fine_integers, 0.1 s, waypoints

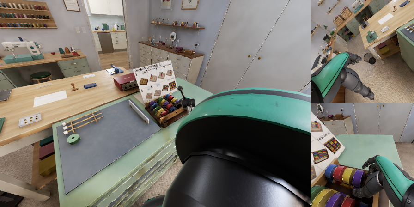R 371 -670 63, 64 -14 -75, -20 -98 1, 46, tips 15 5 125, 15 88 125, 7 44 74, -10 39 67, -22 39 62. L 395 453 454, 0 0 -100, -100 0 0, 96, tips 15 12 123, 21 -106 124, 4 -106 125, -13 -107 122, -28 -104 102. Base. Head -48 37. Camera 101 -62 563, 50 -59 -63, -74 -67 4
37057,-66953,6319,28531,-2860,10713,4637,1541,463,12481,1492,8849,12549,653,4350,7366,-1022,3864,6716,-2160,3853,6205,39530,45341,45421,-22195,22187,-58,9600,1507,1200,12308,2111,-10566,12423,399,-10620,12530,-1253,-10691,12154,-2814,-10438,10222,0,0,0,-8374,6473

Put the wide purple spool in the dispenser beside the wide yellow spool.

37242,-67175,7903,28548,-2863,10853,4554,1537,474,12483,1496,8871,12548,654,4351,7309,-1069,4017,7081,-2173,3922,6476,39664,45130,45465,-22233,22179,39,9600,1507,1199,12309,2111,-10566,12423,399,-10620,12530,-1253,-10691,12154,-2814,-10438,10222,4,-8,2,-8240,6440
